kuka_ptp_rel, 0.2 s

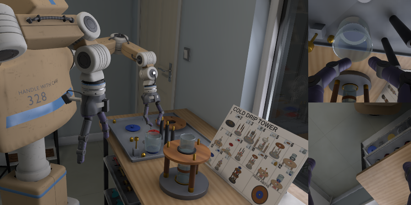R joints 125 22 -102 104 -84 31 80, 365 -183 320, 0 0 -100, 0 100 0, 126, tips 0 -74 146, 0 74 147. L joints 112 75 -124 111 -59 3 -4, 373 414 149, 23 -20 -95, 64 77 -1, 24, tips 0 21 146, 0 -20 147. Torso joints 572. Base. Camera 694 -810 687, -25 91 -33, 96 27 5

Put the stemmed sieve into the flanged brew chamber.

R: PTP_REL {A1 0.07, A2 0.00, A3 -0.03, A4 -0.13, A5 -0.05, A6 0.09, A7 -0.14}
L: PTP_REL {A1 -3.18, A2 5.96, A3 1.80, A4 -2.17, A5 -1.86, A6 0.49, A7 -11.20}
L: GRIP(24.9)
